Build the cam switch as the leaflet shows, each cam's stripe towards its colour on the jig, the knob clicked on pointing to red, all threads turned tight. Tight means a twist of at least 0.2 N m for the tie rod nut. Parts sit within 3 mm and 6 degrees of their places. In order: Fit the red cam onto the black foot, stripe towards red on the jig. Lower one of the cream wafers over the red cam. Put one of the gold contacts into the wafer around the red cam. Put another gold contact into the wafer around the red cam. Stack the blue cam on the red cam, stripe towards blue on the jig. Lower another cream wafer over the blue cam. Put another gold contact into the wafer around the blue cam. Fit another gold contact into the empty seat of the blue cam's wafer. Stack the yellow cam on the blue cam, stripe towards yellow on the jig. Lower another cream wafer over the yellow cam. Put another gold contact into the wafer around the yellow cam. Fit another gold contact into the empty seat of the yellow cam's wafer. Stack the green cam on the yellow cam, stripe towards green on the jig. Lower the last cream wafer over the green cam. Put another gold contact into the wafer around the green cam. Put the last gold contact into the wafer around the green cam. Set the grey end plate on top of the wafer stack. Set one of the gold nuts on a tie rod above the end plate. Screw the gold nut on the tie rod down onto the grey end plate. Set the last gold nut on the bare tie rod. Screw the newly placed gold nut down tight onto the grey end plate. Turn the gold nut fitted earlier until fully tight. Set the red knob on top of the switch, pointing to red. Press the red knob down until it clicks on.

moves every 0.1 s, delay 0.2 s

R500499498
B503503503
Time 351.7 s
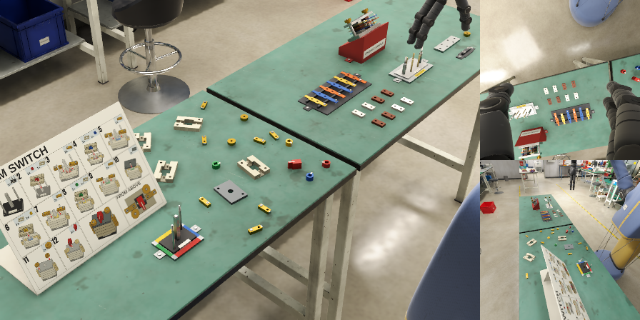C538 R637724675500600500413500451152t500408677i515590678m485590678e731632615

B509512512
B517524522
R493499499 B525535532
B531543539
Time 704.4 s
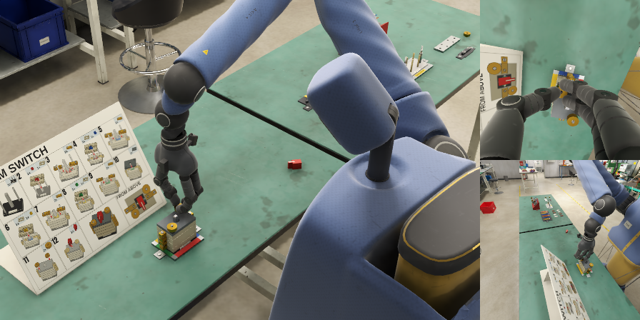C538 R461783568500600500583500444000t500490673i515508677m485515676e539652630

Rt500500501i500498499m500498500
R500499499t500501500i500497499m500497500
hold
Rt500502500i500496499m500496499
Rt500503499i500496498
Ri500495498m500496498
Rt500501499i500497498
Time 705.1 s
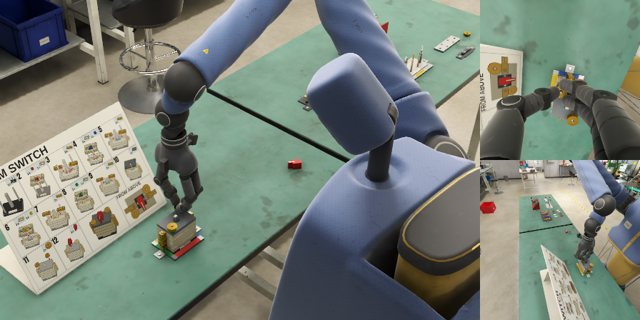C538 R461783568500600500583500444000t500489674i515507677m485514677e540652630

Rt500495501i500504500m500501500
Rt500488503i500513501m500507501
Rt500486503i500517501m500509501
Rt500488502i500513501m500509501
Rt500495501
Rm500502500
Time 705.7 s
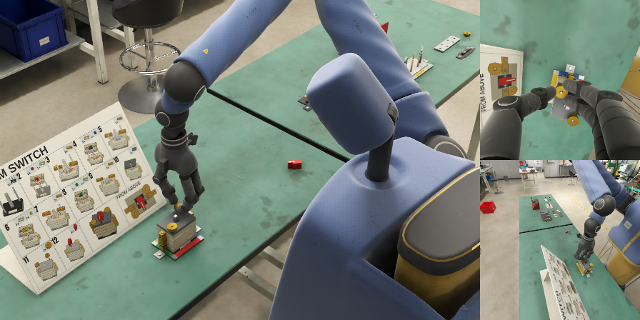C538 R461783569500600500583500444015t500480676i515517677m485519678e540652630

hold
R500500498
R499503497
R499504497
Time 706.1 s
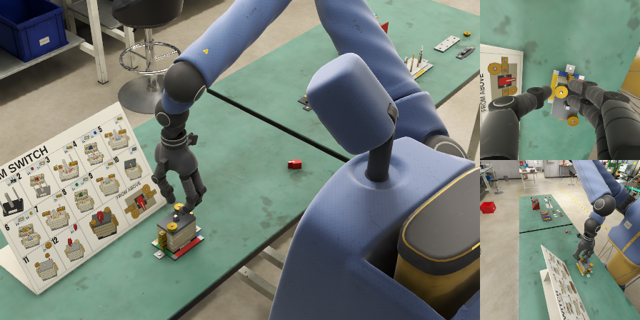C538 R461783569500600500583500444026t500475677i515523678m485524678e540652630

hold
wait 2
Rt500506500i500496500m500495500
hold
Rt500506500i500496500m500495500
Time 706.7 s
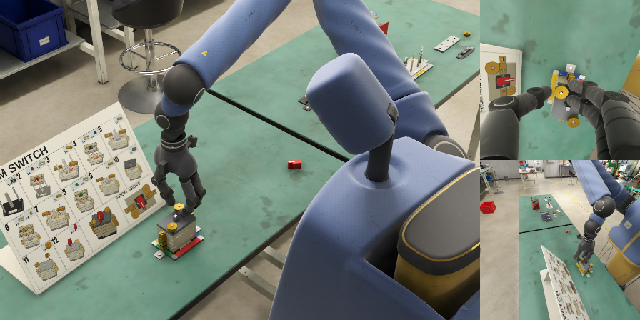C538 R460784568500600500583500444026t500475677i515523678m485524678e539653630

Rt500501499i500496500m500495500
Ri500496500m500495500
Ri500496500m500500499
Ri500495500m500501500
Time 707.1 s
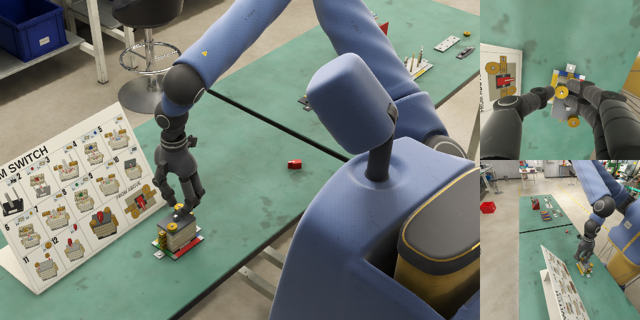C538 R460784568500600500583500444016t500480677i515519678m485519678e539653630

Rt500504499i500497499m500495499
Rt500516494i500489495m500486495
Rt500522490i500484492m500481492
Rt500524488i500483492m500479491
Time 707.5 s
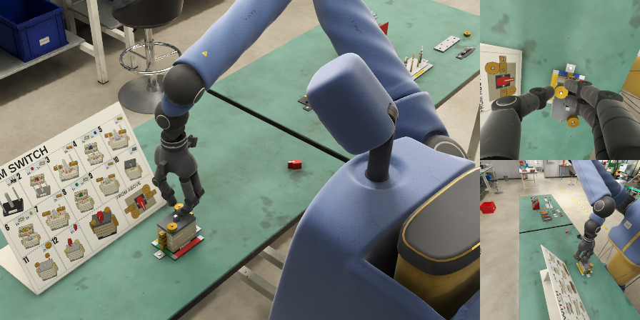C538 R460784568500600500583500444014t500480676i515515678m485518678e539653630

Rt500526487i500484493m500476490
hold
Rt500516492m500482492
Rm500481492
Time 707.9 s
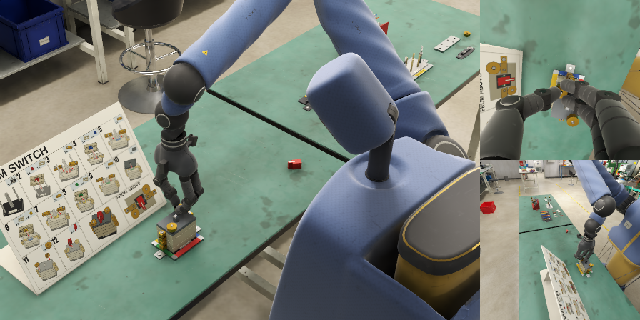C538 R461784568500600500583500444000t500490672i515509675m485513677e539653630

R499502499500503500500t500517491i500486493m500481491
R499502499500510500500t500518491i500485493m500480491
R499502499500515500500
R499502499500517500500t500519490i500484492m500479490
R499502499500514500500
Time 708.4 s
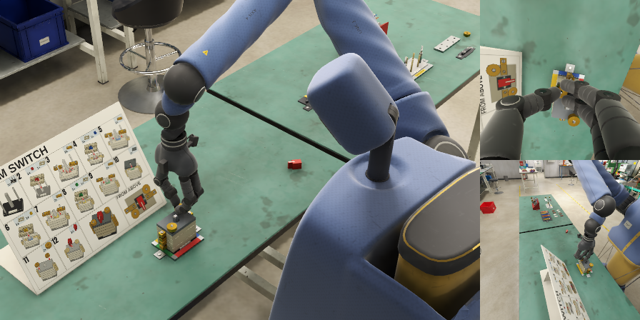C538 R461784568500600500579500439000t500490672i515509675m485514677e539653631

Rt500520489i500485492m500477490
R499502498500503500500
Rt500521488i500484491m500475488
hold
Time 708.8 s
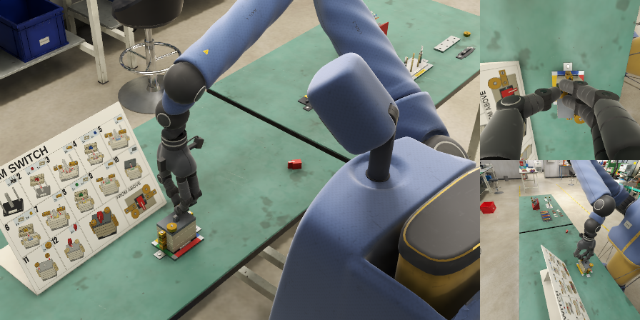C538 R461784568500600500568500426000t500490672i515507675m485515677e539655632

Rt500519489i500486492m500477489
R499500498t500508496i500497497m500488495
R499498498t500492503i500510502m500503500
R499495498t500485505i500517504m500509501
R499492498t500482505i500519504m500510501e503494497
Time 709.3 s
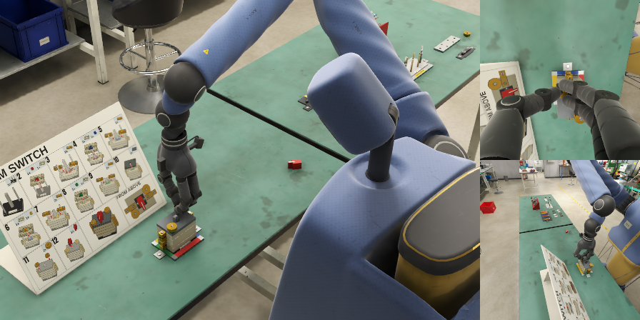C538 R461784568500600500567500426000t500490672i515507675m485515677e539655632

R500491499t500488503i500511502e504493497
R500492499501494500500t500497500i500503500m500503500e503495498
R500496499501481500500e501497498
R499501498500477500500m500499500e499498498
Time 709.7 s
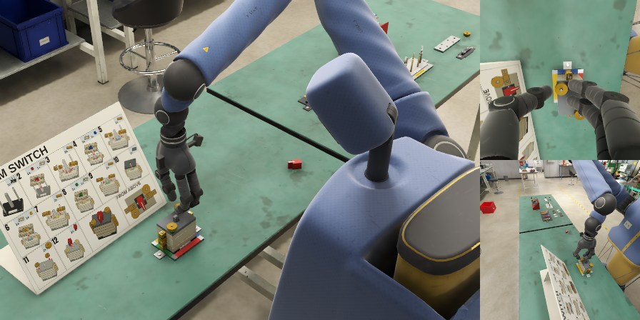C538 R460781568500600500567500426027t500474677i515524678m485524678e540652631

R500505498500486500500
R500508499
R500509499
R500506499
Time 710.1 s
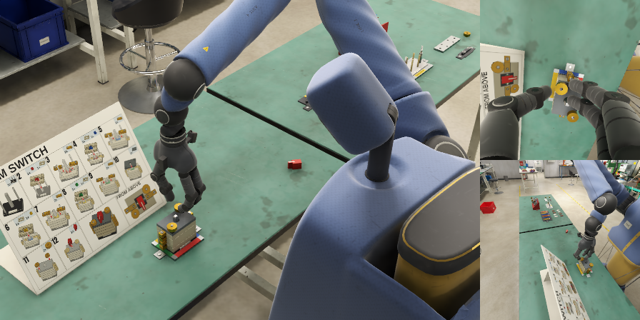C538 R460781568500600500583500444027t500475676i515524678m485524678e540651629

R500502498
hold
hold
hold
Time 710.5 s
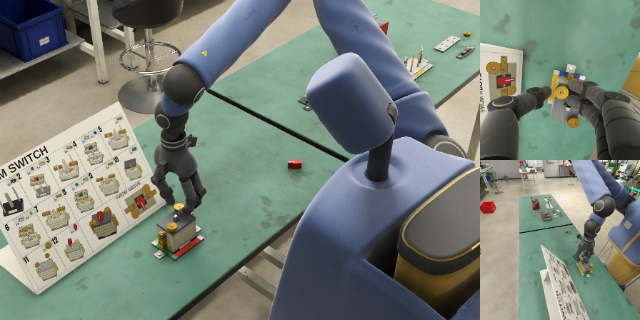C538 R460784568500600500583500444027t500475676i515524678m485523678e539653630

Rt500505500i500495500m500495500
hold
Ri500495500m500495500
Rt500505500i500495500m500495500
Ri500495500m500499500
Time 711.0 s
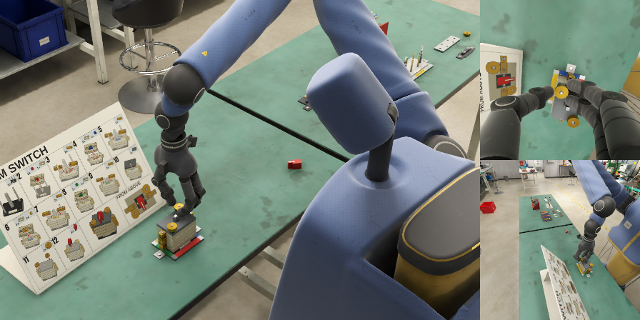C538 R460784568500600500583500444019t500479676i515520678m485520678e539653630

Rt500499500i500495500
Rt500499500i500495500
Ri500494500
Ri500494500
Ri500493499
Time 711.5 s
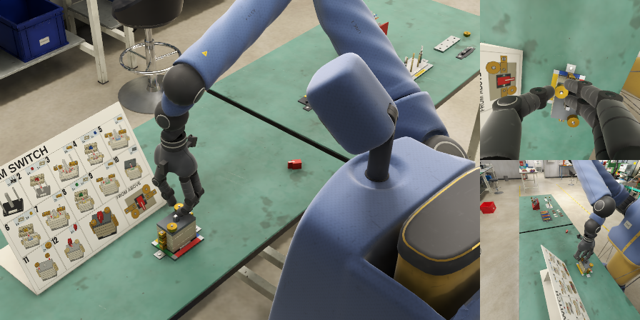C538 R460784568500600500583500444015t500479677i515515679m485519678e539653630

Rt500505498i500494498m500496499
Rt500519492i500484493m500486495
Rt500531484i500475486m500476489
Rt500534481i500471484m500472487
Rt500531483i500475487
Rt500523487i500478489m500477490
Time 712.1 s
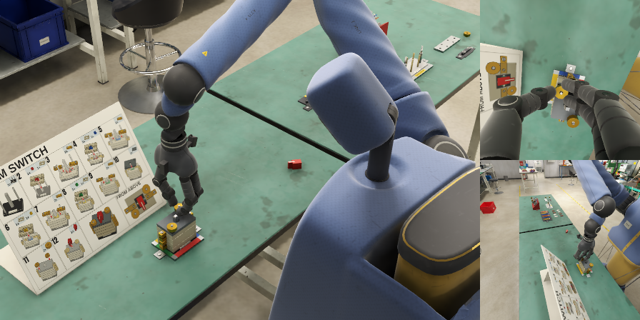C538 R460784568500600500583500444007t500483675i515509677m485517678e539653630

Ri500478488m500477489
Rt500524486m500476489
hold
R499502498500503500500
R499502498499509500500
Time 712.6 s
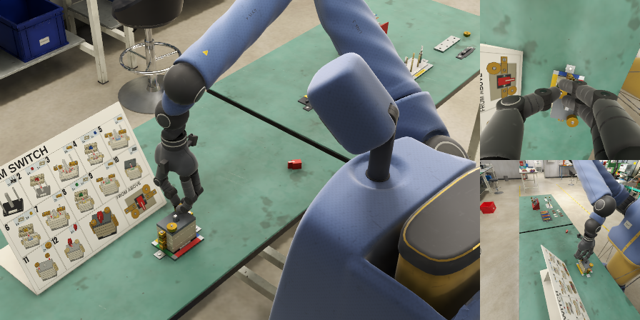C538 R461784568500600501583500444000t500490673i515507676m485514677e539652630

R499502498499514501500
R499502498500517501500
R498502498500514500500
R498502498500507500500
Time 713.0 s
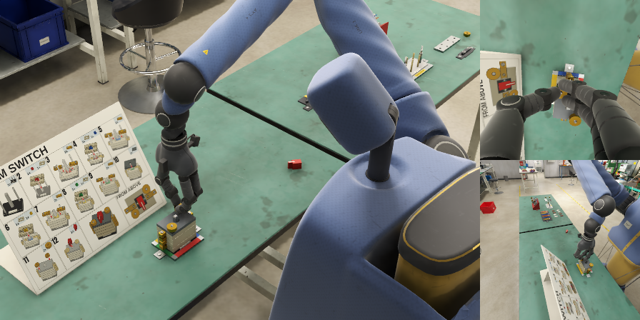C538 R461784569500600500576500435000t500490673i515505676m485514677e539654631

R498502498500503500500
hold
hold
R498501498t500522487i500483490m500477489
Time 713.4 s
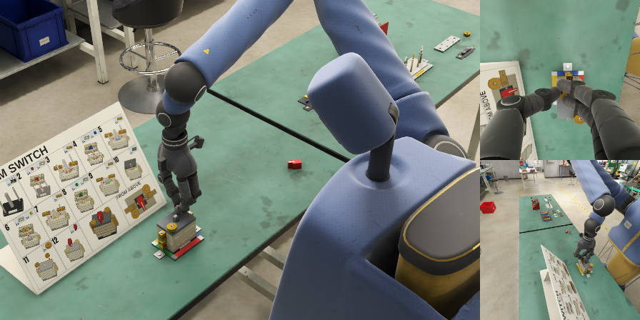C538 R461783569500600500568500426000t500490672i515504676m485515677e539655632

R498499498t500509495i500496496m500488495
R498496498t500492502i500513501m500503499
R498493498t500485504i500520503m500509501e503495498
R499491498t500482505i500521504m500510502
R500491498501498500500t500490503i500516503m500507502
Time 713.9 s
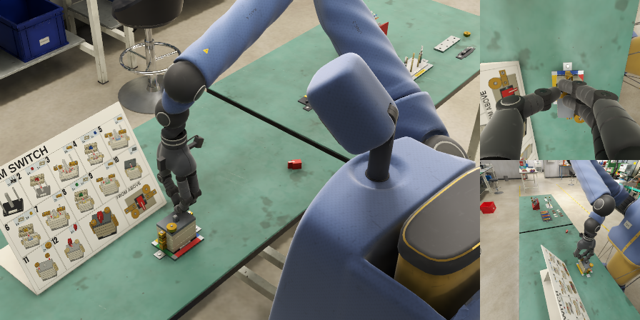C538 R461783568500600499567499426002t500488673i515509675m485516676e539655632

R500494499501486500500t500497501i500505501
R500498499500476500500i500499500
R500504499500482500500
R500508499
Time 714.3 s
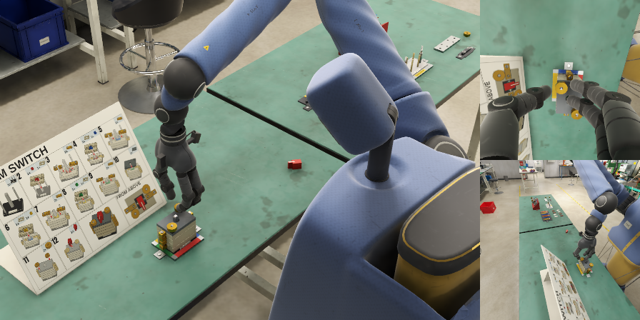C538 R460780568500600500577500436028t500474677i515526679m485524678e540652630

R500509498
R500508498e497504501
hold
hold
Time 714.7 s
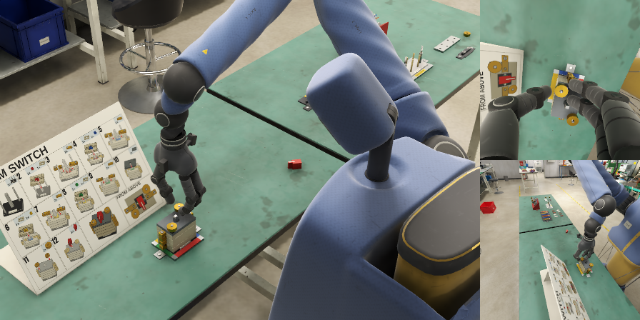C538 R460784568500600500583500445027t500474677i515524679m485524678e539653630

hold
hold
Rt500505500i500495500m500495500
Rt500506500i500494500m500494500
Rt500506500i500494500m500494500
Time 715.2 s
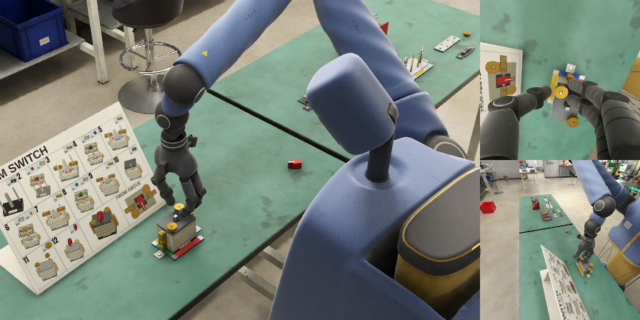C538 R460784568500600500583500445027t500474677i515524679m485524678e539653630

Rt500506500i500494500m500494500
Rt500501500i500494500m500497500
Ri500494499m500499499
Rt500500499i500493499
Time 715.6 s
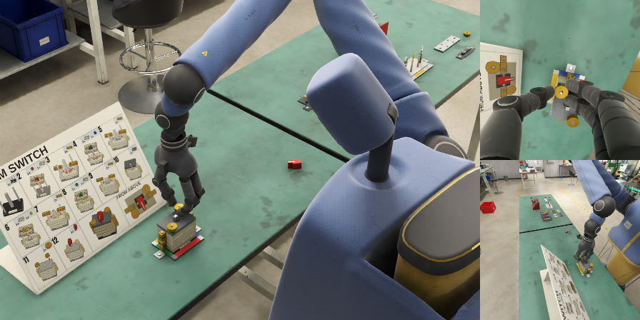C538 R460784568500600500583500445015t500480677i515517679m485518679e539653630

Ri500493499
Ri500493499
Rt500507497i500494497m500495498
Rt500521491i500484492m500485494
Rt500533483i500475487m500475489
Rt500535481i500472486m500472487
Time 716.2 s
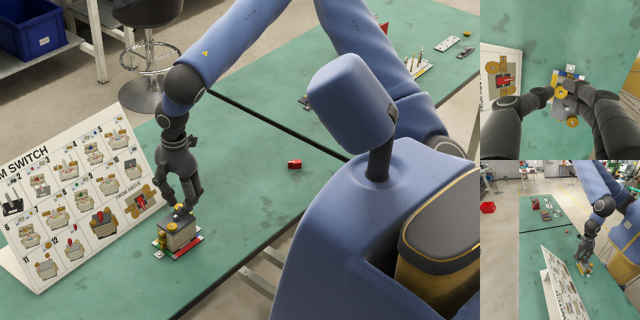C538 R461784568500600500583500445012t500480676i515512679m485517678e539653630

Rt500531483i500477488m500473487
Rt500523486i500478488m500477489
Rt500524486
Rt500525486i500477488m500476489
R499502498500501501500
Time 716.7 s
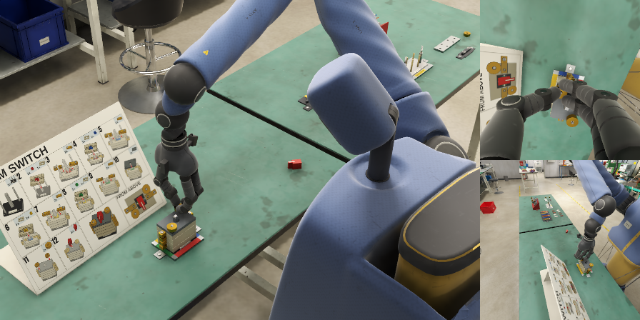C538 R461784568500600500583500445000t500490673i515507676m485514677e539652630

R499502498500507501500
R499502498499513500500
R499502498499516500500
R499502498500515500500
R498503498500510500500
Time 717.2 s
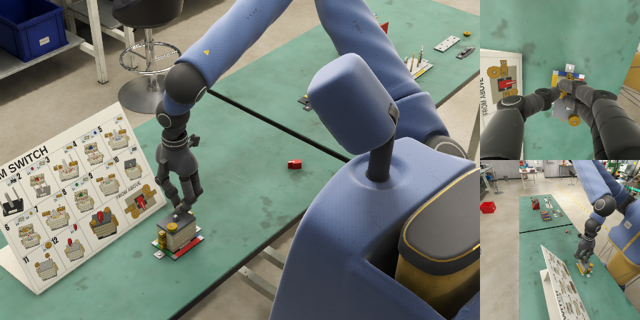C538 R461783568500600500578500437000t500490673i515506677m485514677e539653631

hold
hold
R498501498i500480488m500475488
R498499498t500516491i500489492m500483492
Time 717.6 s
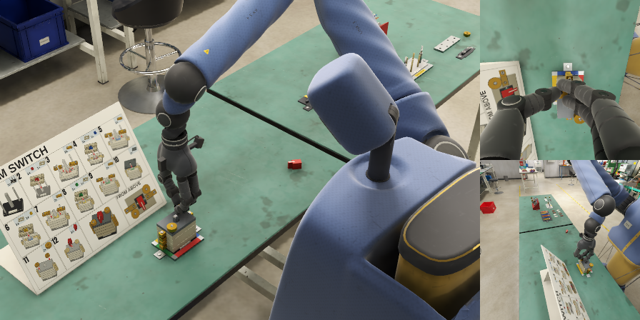C538 R461783569500600500568500427000t500490673i515504676m485515677e539655632

R498497498t500499500i500506499m500497498
R498494498t500486504i500518502m500507501
R499491498t500483504i500521503m500509501
R500490498500498501500i500519503m500510502
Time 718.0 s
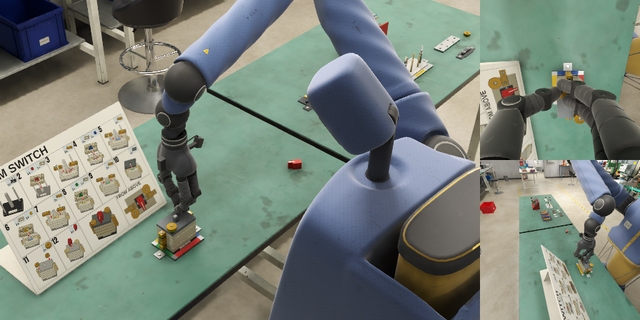C538 R461783568500600500568500427000t500490673i515505675m485515677e539655632

R500494498500487500500t500495501i500508501m500505501e503493497
R500498499501477500500i500501500m500501500
R499504498501482500500i500498500
R500508498
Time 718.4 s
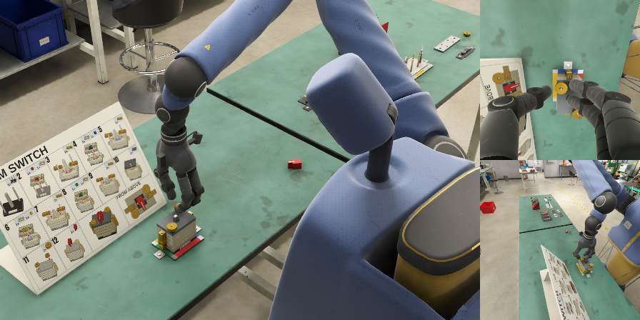C538 R460780568500600499574500432028t500475677i515526678m485524678e541652631

R500509499
R500507499i500499500
R500504499
hold
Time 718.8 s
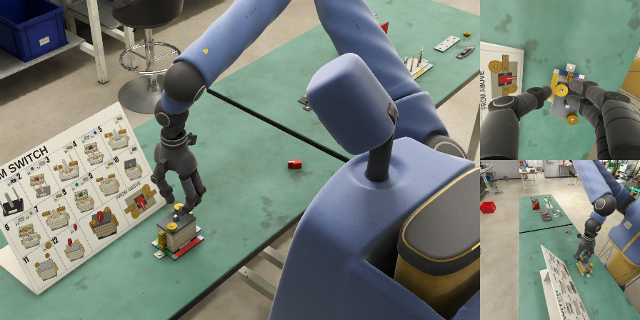C538 R460783568500600500583500445026t500475677i515524678m485524678e539653630

hold
hold
Rt500505500i500495500m500495500
hold
Rt500505500i500495500m500495500
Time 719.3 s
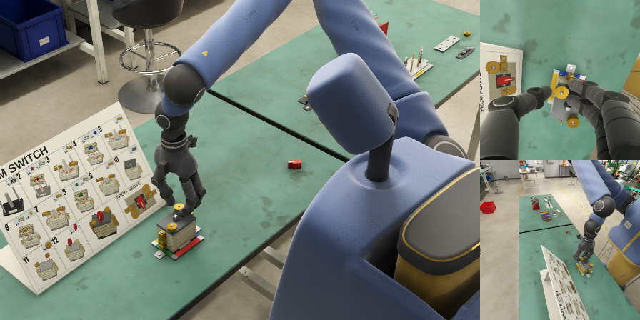C538 R460784568500600500583500445026t500475677i515524678m485524678e539653631

Rt500505500i500495500m500495500
Rt500502500i500495500m500499500
Rt500500499i500495500
Ri500494500
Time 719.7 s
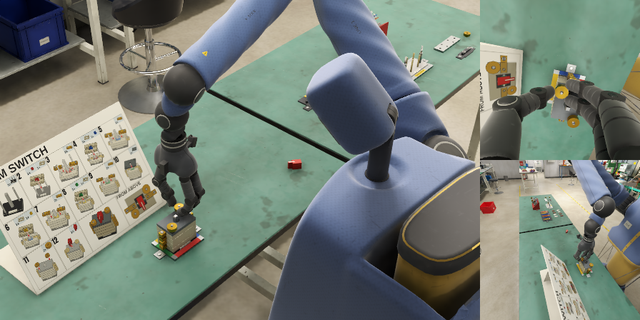C538 R460784568500600500583500445016t500480677i515518678m485519678e539653631

Ri500494500
R500499498t500507498i500494498m500494498
Rt500521492i500485493m500483494
Rt500532484i500476487m500475489
Rt500531483i500476487m500475488
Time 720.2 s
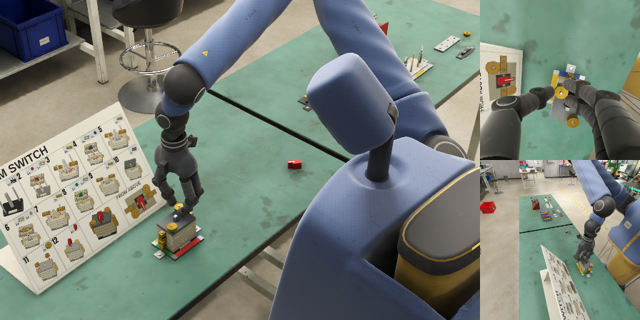C538 R460784568500600500583500445014t500480676i515514679m485519678e539653631

Rt500533482i500477488m500472487
Rt500523486m500477489
Rt500524486m500476489
Ri500478488m500476488
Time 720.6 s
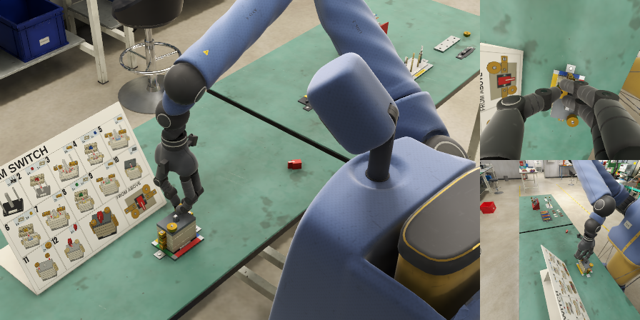C538 R461784568500600500583501445000t500490672i515508676m485514677e539653630

hold
R499502498500504500500
R499502498499510500500
R499502498499515500500
R499502498499517500500e500505504
